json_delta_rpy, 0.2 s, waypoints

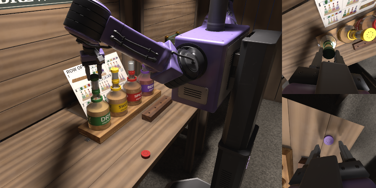R 285 -395 62, 0 0 -100, -87 -49 0, 63. L 495 208 305, 18 -12 -98, -54 -84 0, 39. Base. Camera -190 795 671, 52 -72 -46, -81 -58 -1

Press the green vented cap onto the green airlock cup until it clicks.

{"right": {"position": {"x": 0.2, "y": 0.5, "z": 0.8}}, "left": {"position": {"x": 3.1, "y": -1.6, "z": -1.5}, "rotation": {"roll": 2.7, "pitch": 4.0, "yaw": 0.1}, "grip": 0.31}}
